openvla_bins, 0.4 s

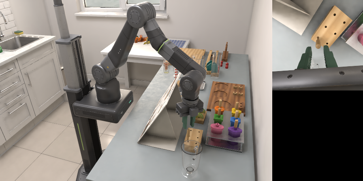R 239 157 1084, 6 86 50, 94 -21 25, 27. Base. Camera 1685, -6 -86 -50

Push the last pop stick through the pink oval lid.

129 135 132 128 128 128 62 128 128 128
